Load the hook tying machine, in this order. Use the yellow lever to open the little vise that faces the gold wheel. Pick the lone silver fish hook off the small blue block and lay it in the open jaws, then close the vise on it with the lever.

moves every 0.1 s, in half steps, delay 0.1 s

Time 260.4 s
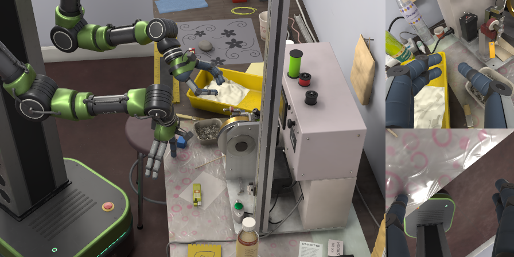C542 R473831581487596474458471414126t500425645i512574646m488574647e388778593 L513800633585547477458537418024t500521646i512480647m488480646e395788691

R482500506500524500500t500499500
R484500506500522500500
R486500504500518500500
R488500504500514500500t500500501
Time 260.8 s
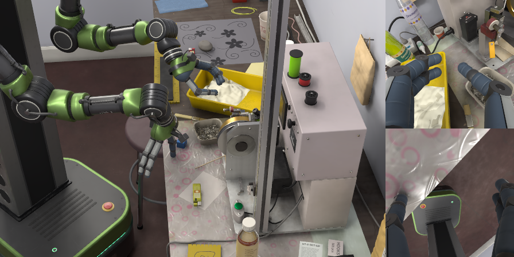C542 R470831582484596476446471421126t500424645i512574646m488574647e385779594 L513800633585547477458537418024t500521646i512480647m488480646e395788691

R492500502498510500500
Rt500501501
hold
R498500500
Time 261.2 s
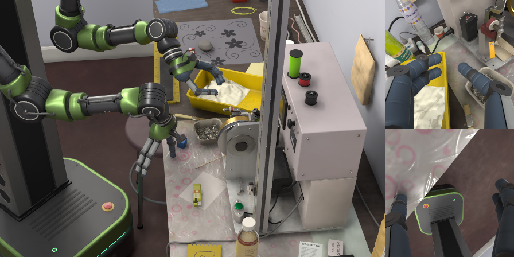C542 R469831582483596477442471424126t500424646i512574646m488574647e383780594 L513800633585547477458537418024t500521646i512480647m488480646e395788691

hold
Rt500502500
R498496500
R498494500
R498486502
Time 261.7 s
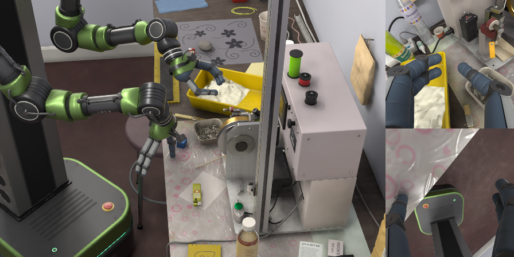C542 R469830582483596477442471424126t500426646i512574646m488574647e383780594 L513800633585547477458537418024t500521646i512480647m488480646e395788691

R498478502
R498472504t500499500
R496472506
R496480506
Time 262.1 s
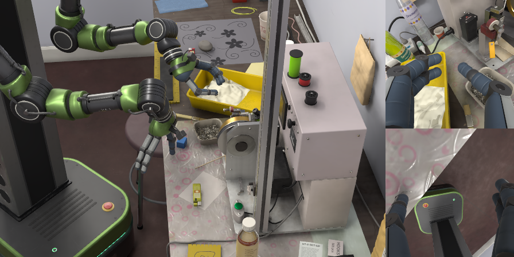C542 R469827583482596476442471424126t500425646i512574646m488574647e384780594 L513800633585547477458537418024t500521646i512480647m488480646e395788691

hold
hold
hold
R502510496500496500500
R506520494500492500500
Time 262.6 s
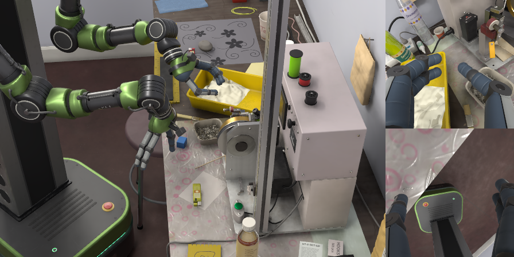C542 R469825583482596476442470424126t500425646i512574646m488574647e384780594 L513800633585547477458537418024t500521646i512480647m488480646e395788691

R506524494
R502522496
R500516498
R498512500
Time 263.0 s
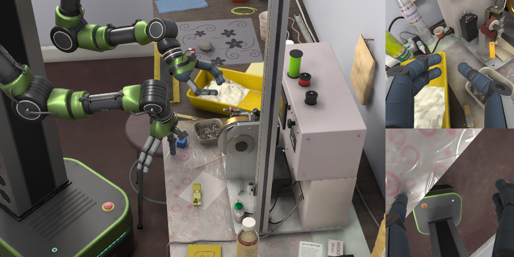C542 R470829582483595476445470422126t500425646i512574646m488574647e385779594 L513800633585547477458537418024t500521646i512480647m488480646e395788691

R498506500
hold
R494500502500504500500
R490500504500510500500
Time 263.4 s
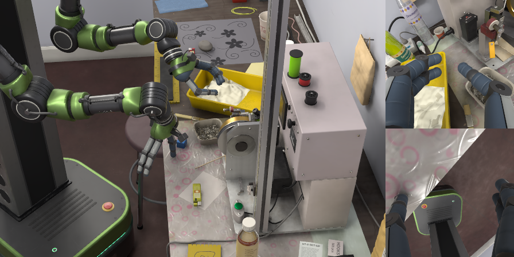C542 R470830582483596476445471422126t500425646i512574646m488574647e384780594 L513800633585547477458537418024t500521646i512480647m488480646e395788691

R486500506500516500500
R482500508500522500500t500500499
R480500510500526500500
R478500511500530500500
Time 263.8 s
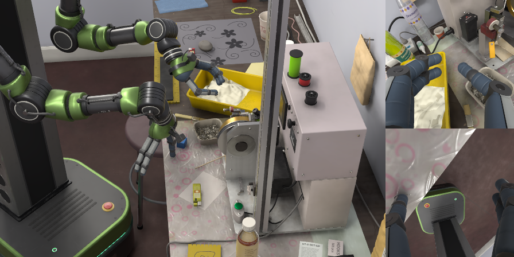C542 R468831583482596478439471427126t500425646i512574646m488574647e383781594 L513800633585547477458537418024t500521646i512480647m488480646e395788691

R478500513500532500500
R476500515500534500500
R476498517500536500500
R476498517500536500500t500500501
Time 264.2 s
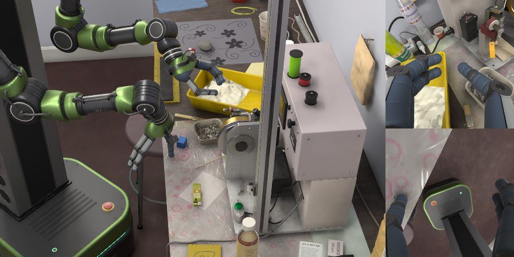C542 R465831585478596482426471439126t500425645i512574646m488574647e379782595 L513800633585547477458537418024t500521646i512480647m488480646e395788691

R476498517500536500500
R478500517500534500500
R480500516500534500500
R482500516500532500500
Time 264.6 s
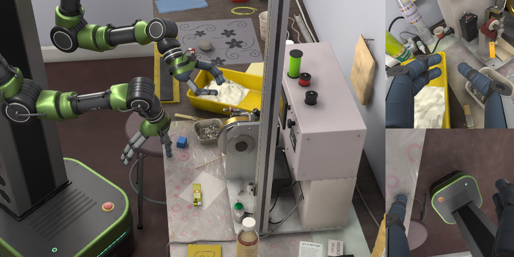C542 R461831588474596487415471456126t500424645i512574646m488574647e375784597 L513800633585547477458537418024t500521646i512480647m488480646e395788691

R484500514500528500500
R486500514500524500500t500501500
R488500512500520500500
R490500510498516502500
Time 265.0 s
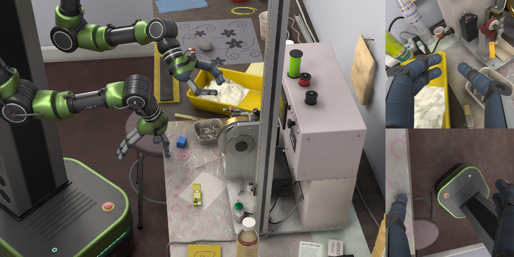C542 R458831591473596492408472472126t500425646i512574646m488574647e372785598 L513800633585547477458537418024t500521646i512480647m488480646e395788691

R494498504498510502500
R496498502
hold
R498500500500500500500
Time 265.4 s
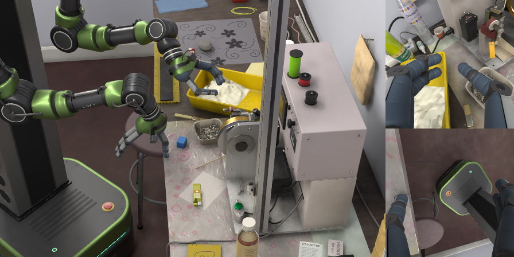C542 R457831592472596493407471479126t500425645i512574646m488574647e372785598 L513800633585547477458537418024t500521646i512480647m488480646e395788691

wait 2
R494500500
R492500500
R492500500
R492500498
hold
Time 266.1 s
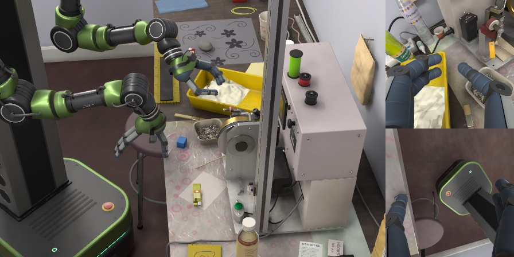C542 R457831592472596493407471479126t500425645i512574646m488574647e371785598 L513800633585547477458537418024t500521646i512480647m488480646e395788691

hold
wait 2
R496498500
hold
R498496500
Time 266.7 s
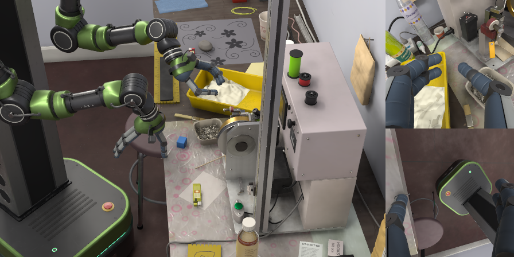C542 R456831592472596493407471479126t500425645i512574646m488574647e370786598 L513800633585547477458537418024t500521646i512480647m488480646e395788691

R498496500
hold
R498496502
hold
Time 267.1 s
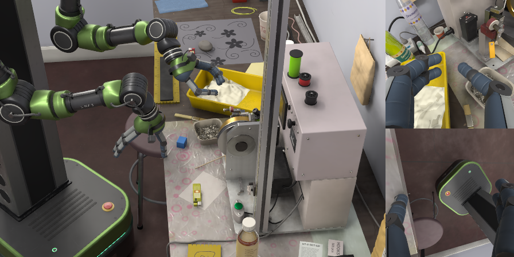C542 R456830592472596493407471479126t500425645i512574646m488574647e371786598 L513800633585547477458537418024t500521646i512480647m488480646e395788691

hold
hold
R498496500
R498490500
R498482500
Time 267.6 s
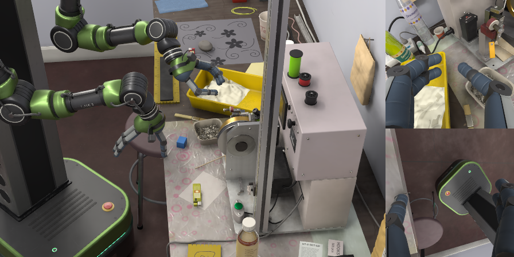C542 R456830592471596493407471479126t500425645i512574646m488574647e371786598 L513800633585547477458537418024t500521646i512480647m488480646e395788691

R498474500t500504500i500495500m500496500
R498466500t500505500m500495500
R498464500500500498500t500505500i500495500
R498468500500498490500t500505500i500496500m500496500
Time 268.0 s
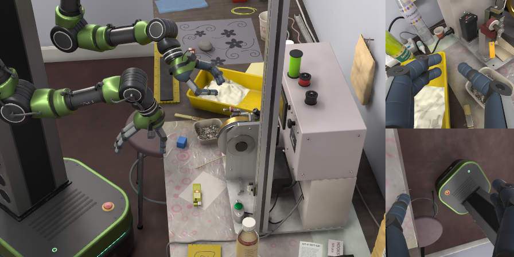C542 R456825592472596493407471479123t500429646i512569647m488569647e371785598 L513800633585547477458537418024t500521646i512480647m488480646e395788691

R496476500500494482500t500505500i500495500m500496500
R494482500499490472500t500504500i500496500
R494486500499488468500t500504500i500496500m500497500
R494488500499488466500t500504500i500496500m500497500
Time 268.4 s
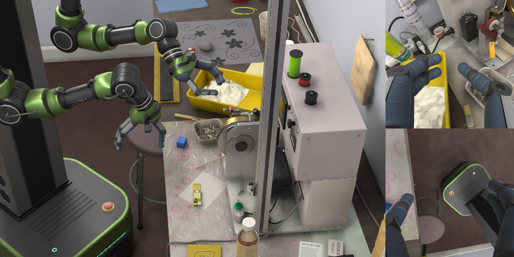C542 R456821592483598492405481475112t500435646i512564647m488565647e367787598 L513800633585547477457537418024t500521646i512480647m488480646e395788691

R494488500497488466500t500504500i500496500m500497500
R494490500497488466500t500504500i500496500m500497500
R496490500495488466500t500504500i500496500m500497500
R496492500495488466500t500504500i500496500m500497500
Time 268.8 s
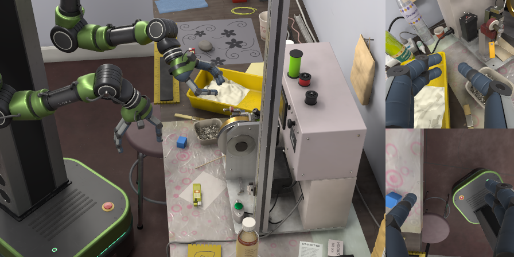C542 R456820592503600491405500468103t500440646i512559647m488561647e356789599 L513800633585547477458537418024t500521646i512480647m488480646e395788691

R496492500495490466500t500504500i500496500m500497500
R496494500495490466500t500504500i500496500m500497500
R498496500493492466500t500504500i500496500m500497500
R498498500493492468500t500504500i500496500m500497500
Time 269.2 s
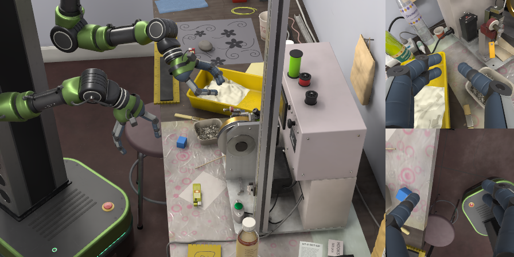C542 R456818592524597489409518462094t500445646i512555647m488558647e345790600 L513800633585547477458537418024t500521646i512480647m488480646e395788691

R498498500493494468500t500504500i500496500m500497500
R498500502493494470500t500504500i500495500m500497500
R498502502491496470500t500504500i500495500m500497500
R500504502489498470500t500504500i500495500m500497500
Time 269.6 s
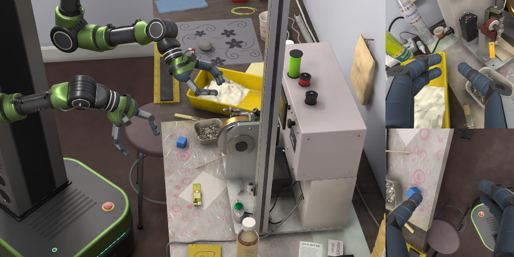C542 R457818592541590486415533458086t500449646i512550647m488555647e336790601 L513800633585547477458537418024t500521646i512480647m488480646e395788691

R502506500489498470500t500504500i500495500m500497500
R502506500489500470500t500504500i500495500m500497500
R502508502491500472500t500504500i500495500m500496500
R502508502489502472500t500505500i500495500
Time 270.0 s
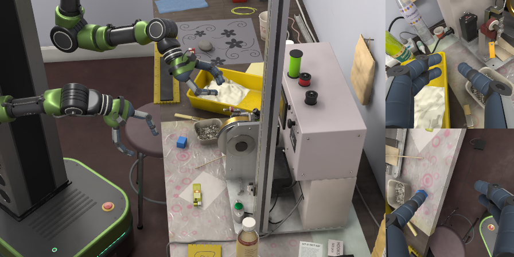C542 R458819592556581482422544455077t500454646i512544647m488551647e328789601 L513800633585547477458537418024t500521646i512480647m488480646e395788691

R504510502489504474500t500505500i500495500m500496500
R504512500487506474500t500505500i500495500m500496500
R504514502487506474500t500505500i500495500m500496500
R504514502485508476500t500505500i500495500m500496500
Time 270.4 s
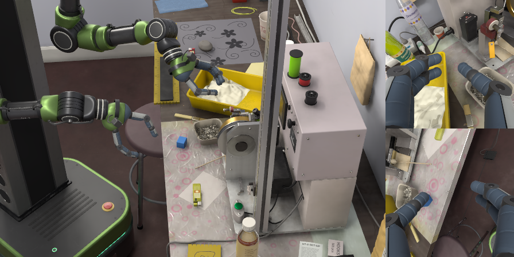C542 R459821592567570476429553454066t500460646i512538647m488547647e323789601 L513800633585547477458537418024t500521646i512480647m488480646e395788691

R506514502485510476500t500505500i500495500m500496500
R508514502485510478500t500505500i500495500m500496500
R508516500485510478500t500505500i500495500m500496500
R508516502488510480500t500505500i500495500m500495500
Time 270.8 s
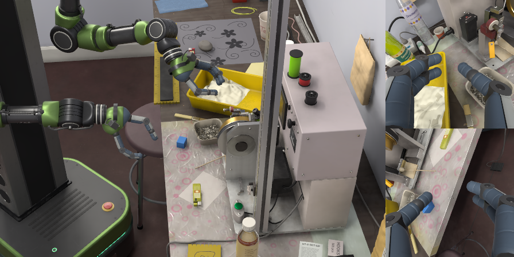C542 R460823592575557466434558453055t500465646i512533647m488543647e322788600 L513800633585547477458537418024t500521646i512480647m488480646e395788691

R508514502488510482500t500505500i500495500m500495500
R508512504488510486500t500506500i500495500m500495500
R508512502486514488500t500506500i500495500m500495500
R508514502486516492500t500506500i500495500m500495500
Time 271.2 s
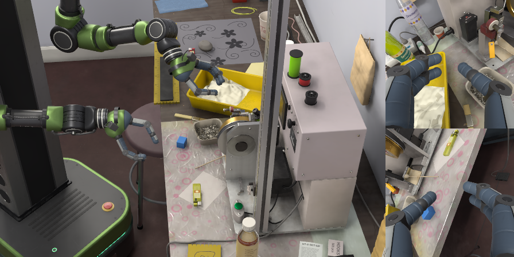C542 R462825592578547458437561452043t500472646i512527647m488537647e324789598 L513800633585547477458537418024t500521646i512480647m488480646e395788691

R508514500488520494500t500506500i500495500m500494500
R508514500488520498500t500506500i500495500m500494500
R508514500488522502500t500506500i500495500m500494500
R508512502488522506500t500506500i500495500m500494500
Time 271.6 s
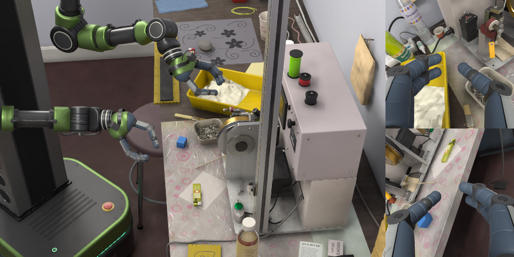C542 R464828592574541446434560455030t500479646i512522647m488531647e329790598 L513800633585547477458537418024t500521646i512480647m488480646e395788691

R508512502488522508500t500506500i500495500m500494500
R508510502490522510500t500506500i500495500m500494500
R508510502490520510500t500505500i500494500m500494500
R506508502492518510500i500494500m500494500
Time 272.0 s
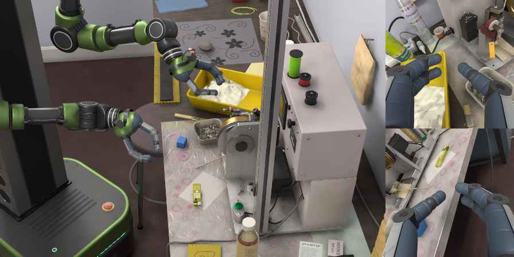C542 R465830591564540434425553460017t500486646i512516647m488524647e336790599 L513800633585547477458537418024t500521646i512480647m488480646e395788691

R506504502494514508500i500495500m500494500
R502502502496510506500m500494500
Rm500494500
R498500500m500494500
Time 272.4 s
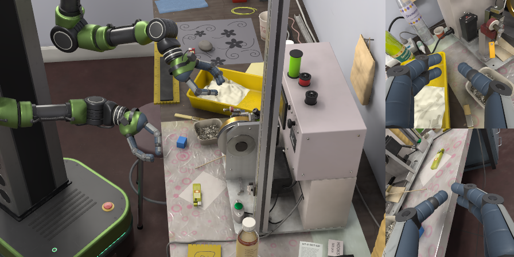C542 R466831591557540428420548464008t500488646i512510647m488517647e342790600 L513800633585547477458537418024t500521646i512480647m488480646e395788691

Rt500501500m500497500
Rm500496500
hold
R502502500
R504508502
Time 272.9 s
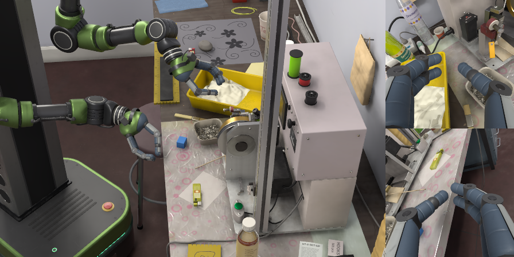C542 R466831591556540428420548465005t500489646i512510647m488512647e342790600 L513800633585547477458537418024t500521646i512480647m488480646e395788691

R506512502
R508514502
R508516502
R508516502
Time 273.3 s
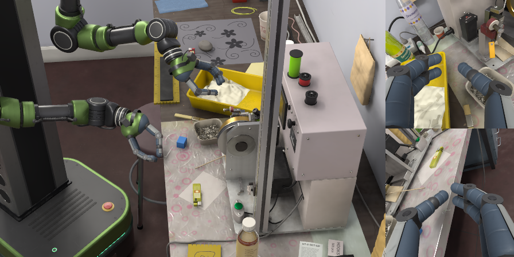C542 R467833592556540428420548465004t500489646i512510647m488511647e344790601 L513800633585547477458537418024t500521646i512480647m488480646e395788691

R508516502
R508514502
hold
hold
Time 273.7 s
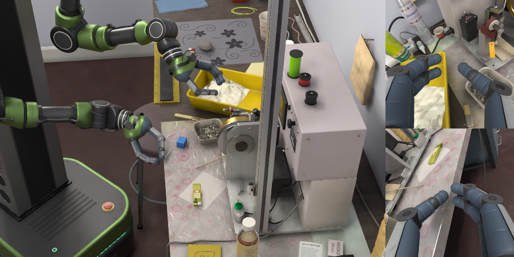C542 R469836592556540428420548465004t500489646i512510647m488511647e347790602 L513800633585547477458537418024t500521646i512480647m488480646e395788691

hold
hold
R496502506500494500500
R494502510500490500500
R494504514
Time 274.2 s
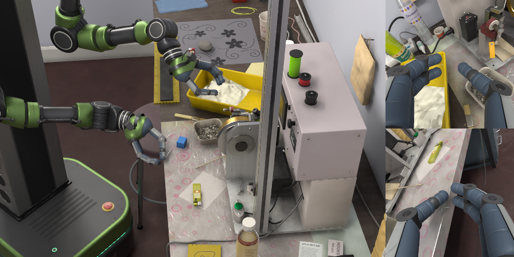C542 R469836592557540428420548464004t500489646i512510647m488511647e347790602 L513800633585547477458537418024t500521646i512480647m488480646e395788691

R498502514
R500502512
R502502508
hold
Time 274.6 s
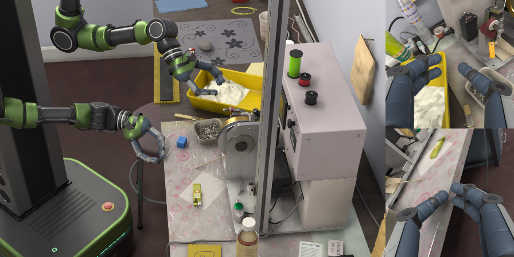C542 R469837594559540430421548461004t500489646i512510647m488511647e346790602 L513800633585547477458537418024t500521646i512480647m488480646e395788691

R500500504
hold
hold
R498498500
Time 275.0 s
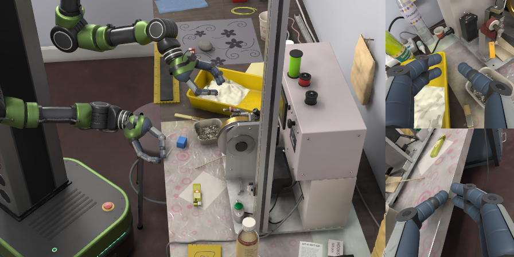C542 R469837595559540430421548461004t500489646i512510647m488511647e347790602 L513800633585547477458537418024t500521646i512480647m488480646e395788691

hold
hold
R500498500
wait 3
R498498500t500505500i500495500m500494500
Rt500506500
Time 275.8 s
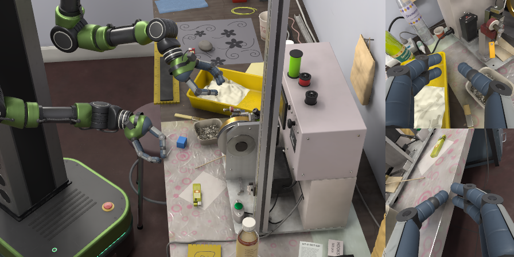C542 R470837595559540430421548461004t500489646i512510647m488510647e347790602 L513800633585547477458537418024t500521646i512480647m488480646e395788691

Rt500503499i500497499m500497499
Rt500503499i500497499m500497499
hold
Rm500497499
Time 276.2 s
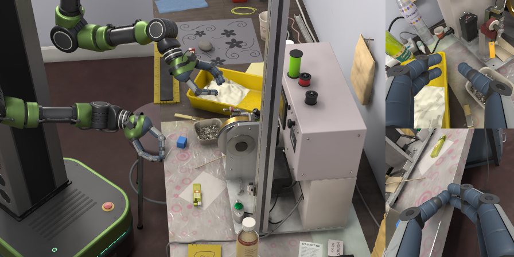C542 R470837595559540430421548461000t500494645i512506646m488506647e347790602 L513800633585547477458537418024t500521646i512480647m488480646e395788691

hold
hold
R498498500t500502499
R498496500
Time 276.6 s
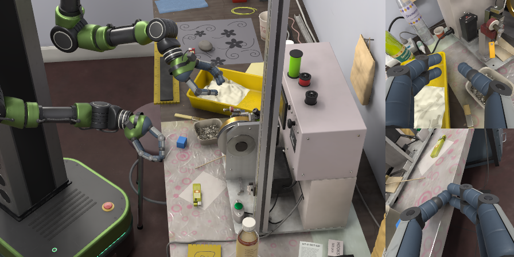C542 R470837595559540430421548461000t500494645i512505646m488505647e347790602 L513800633585547477458537418024t500521646i512480647m488480646e395788691

R498492500
R498490500
R498488500
R498488500
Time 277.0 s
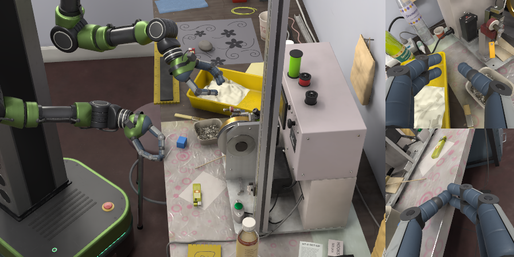C542 R470836595559540430421548461000t500495645i512505646m488505647e347790602 L513800633585547477458537418024t500521646i512480647m488480646e395788691

R498484500
R500482500
R502480500
R506482500
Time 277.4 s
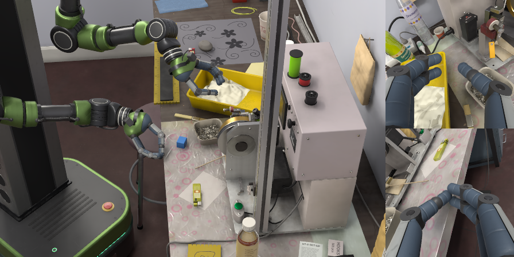C542 R470834595559540430421548461000t500495645i512505646m488505647e346790602 L513800633585547477458537418024t500521646i512480647m488480646e395788691

R510482502
R516484502
R520486502
R522488501
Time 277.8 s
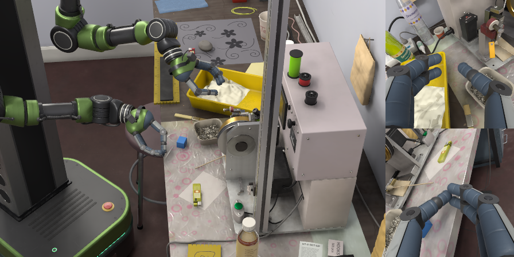C542 R472831595559540430421548461000t500495645i512505646m488505647e347790602 L513800633585547477458537418024t500521646i512480647m488480646e395788691

R520492502
R516494502
R510496502
hold
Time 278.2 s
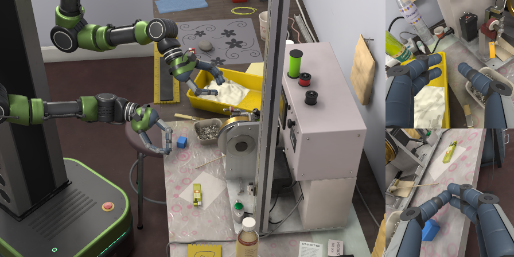C542 R475830595559540430421548461000t500495645i512505646m488505647e350790603 L513800633585547477458537418024t500521646i512480647m488480646e395788691

hold
hold
R502496500 L506508492500508502500
R506492500 L514518484498516502500
R512488500502500498500 L525528473496524504500
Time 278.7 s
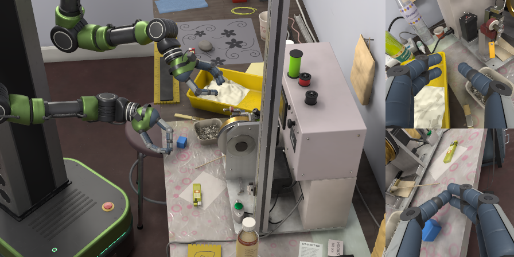C542 R476830595559540430421548461000t500495645i512505646m488505647e350790603 L513801633585547476457537418024t500521646i512480647m488480646e395788691

R516484500 L531530469494530504500
R520478500502498498500 L535526467492534502500
R526474499502498496500 L535520469488536500500
R532468499504498496500 L531510475486534498500
